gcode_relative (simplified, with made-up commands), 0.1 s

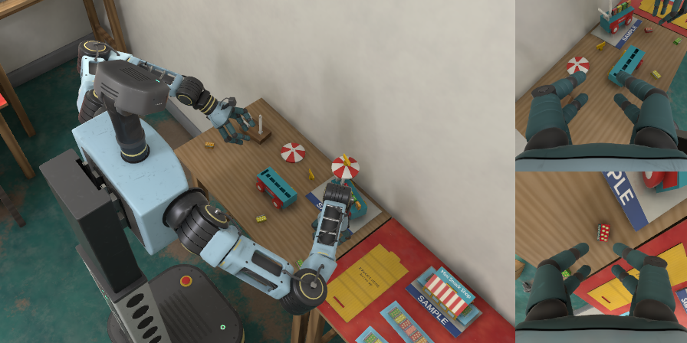R 448 -302 62, 0 0 -100, 79 -61 0, 31, tips 19 -24 131, 19 24 131, -19 24 131, -19 -24 131. L 449 102 169, 44 -62 -64, -82 -58 0, 40, tips 19 28 131, 19 -28 131, -19 -28 131, -19 28 131. Base. Camera -230 -840 1578, 35 46 -81, 78 -63 -2

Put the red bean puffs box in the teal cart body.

T1 G91 G1 X0.0 Y0.0 Z0.0 A0.0 B0.0 C0.0 S31.9
T2 G91 G1 X0.0 Y0.0 Z0.0 A0.0 B0.0 C0.0 S40.0
